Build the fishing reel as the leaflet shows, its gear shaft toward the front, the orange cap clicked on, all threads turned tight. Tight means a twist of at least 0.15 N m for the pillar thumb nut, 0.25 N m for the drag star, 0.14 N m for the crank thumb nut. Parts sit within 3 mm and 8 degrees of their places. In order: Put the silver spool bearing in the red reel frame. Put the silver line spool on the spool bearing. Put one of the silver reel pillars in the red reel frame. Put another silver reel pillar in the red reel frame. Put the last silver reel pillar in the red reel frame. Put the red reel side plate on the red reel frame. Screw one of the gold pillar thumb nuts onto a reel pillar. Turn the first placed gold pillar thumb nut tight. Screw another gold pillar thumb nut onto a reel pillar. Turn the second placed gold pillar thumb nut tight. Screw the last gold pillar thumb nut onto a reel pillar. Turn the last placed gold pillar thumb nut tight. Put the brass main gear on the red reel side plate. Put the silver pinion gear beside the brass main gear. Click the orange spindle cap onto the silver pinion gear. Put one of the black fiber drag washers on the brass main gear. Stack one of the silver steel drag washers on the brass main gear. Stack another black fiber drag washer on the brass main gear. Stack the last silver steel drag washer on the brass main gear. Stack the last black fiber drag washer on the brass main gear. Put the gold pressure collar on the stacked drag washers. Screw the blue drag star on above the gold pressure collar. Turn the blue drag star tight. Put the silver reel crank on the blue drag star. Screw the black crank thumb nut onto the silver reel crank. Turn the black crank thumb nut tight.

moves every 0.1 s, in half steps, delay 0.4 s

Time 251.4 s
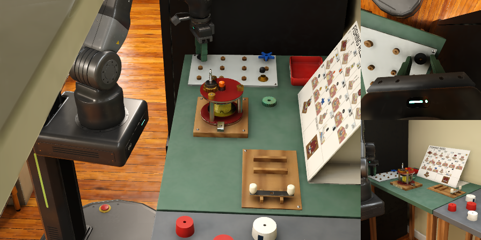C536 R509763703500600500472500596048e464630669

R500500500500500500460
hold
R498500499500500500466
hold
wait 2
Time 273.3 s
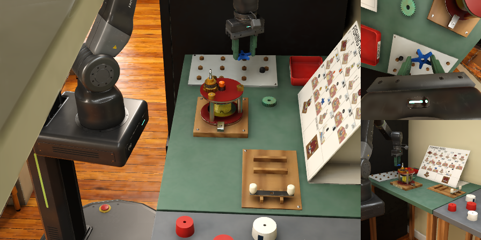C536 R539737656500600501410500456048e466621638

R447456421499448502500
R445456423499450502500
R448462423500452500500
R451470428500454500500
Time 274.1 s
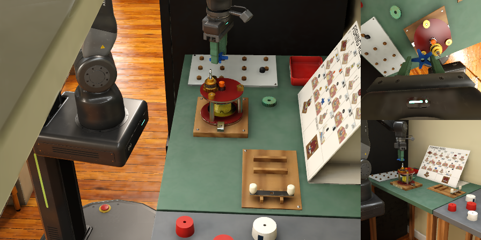C536 R517719622500600501463501407048e437613623

R500500500500500500500
R500500500
hold
hold
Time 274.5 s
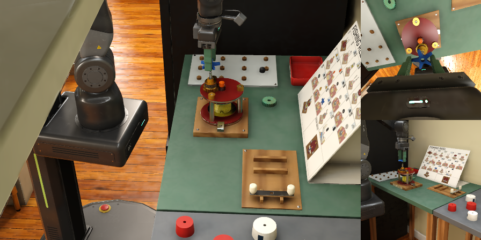C536 R513721616500600499477499403048e435613622

hold
R500500500
R502502501
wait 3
R498506499
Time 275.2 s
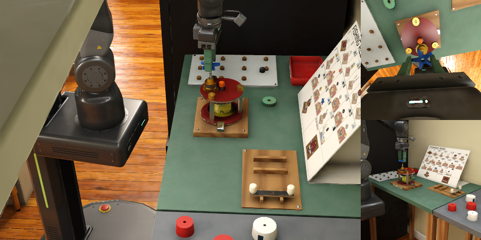C536 R513721616500600499477499403048e436613622

R498514499
R498518499
R500518500500500497500
R500518500
R497518500
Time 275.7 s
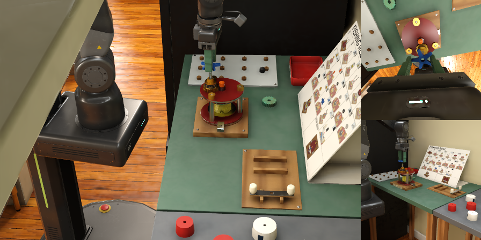C536 R513722616500600499477499403048e437613622

R500520500
R500518500
R500514500
hold
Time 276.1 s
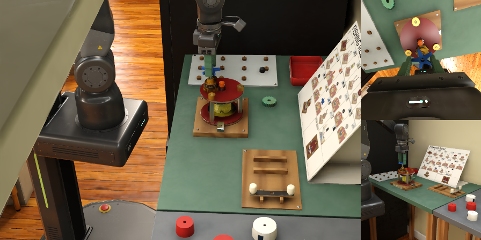C536 R513726616501600499477500403048e439613622

hold
R500502500500548500500
R501502498500598500500
R503502497500618500500
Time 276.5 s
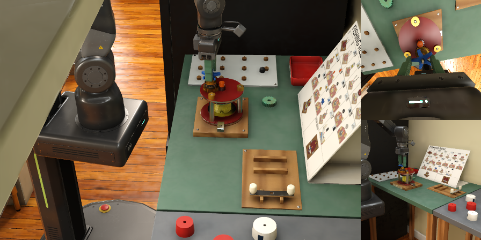C536 R514729616501600499478500403048e441613623

R503502497500620500500
R501500496500620500500
R501500496500620500500
R498500496500620500500
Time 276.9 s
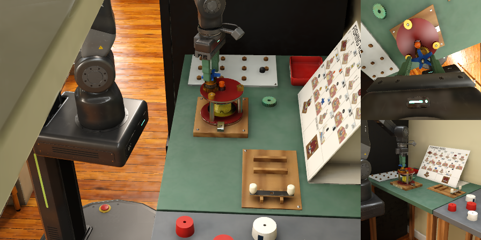C536 R514729616501600499438500422048e441613623

R498500496500620500500
R498500496500620500500
R495500496500620500500
R495500496500620500500
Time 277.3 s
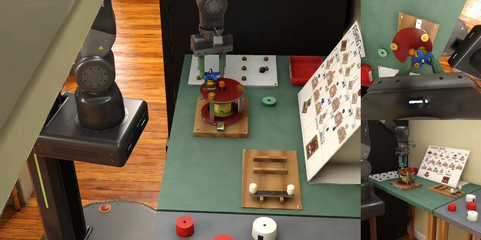C536 R514729615500600499400500498048e442613623

R494500498499620502500
R494500498499620502500
R494500500500620500500
R494500500500620500500
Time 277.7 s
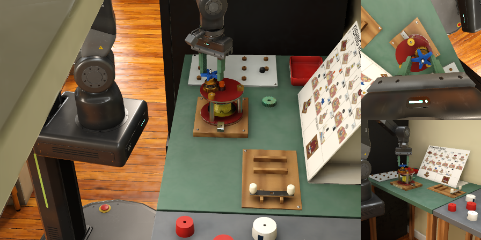C536 R514729614500600500435500576048e442613623

R494500500500618500500
R495500503500618500500
R495500503499620502500
R496500505500620500500
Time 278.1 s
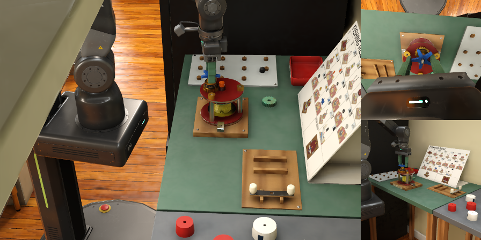C536 R513729614500600501517499599048e441613622

R496500505500620500500
R499500504499620502500
R499500504499620502500
R499500504500618500500
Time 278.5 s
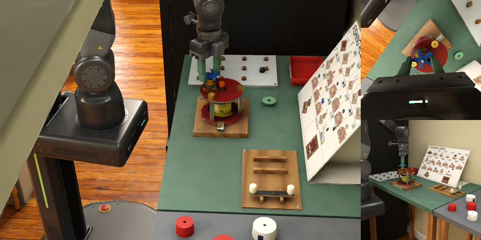C536 R512729614500600501587499550048e440613622

R502500504500618500500
R502500504500620500500
R502500504500612500500
R502500501500572500500
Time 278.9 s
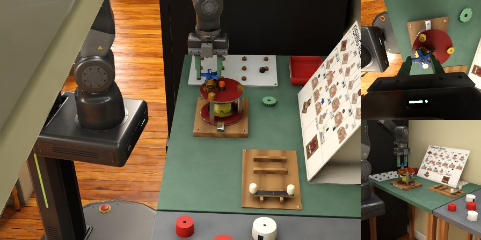C536 R512729615501600500594500465048e440613622

hold
hold
hold
R499500502500500500525
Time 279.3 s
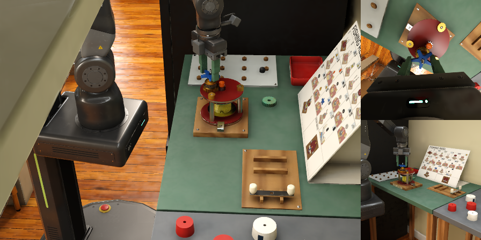C536 R513729616501600500539500408048e440613623

hold
hold
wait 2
R498498499
R500498497500474500500
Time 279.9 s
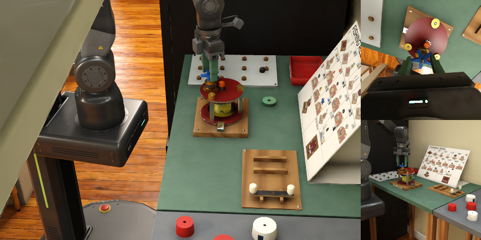C536 R513729616501600500535500406049e440613623

R498500496500428500500
R498500496499394502500
R498500496499384502500
R498498496500382500500
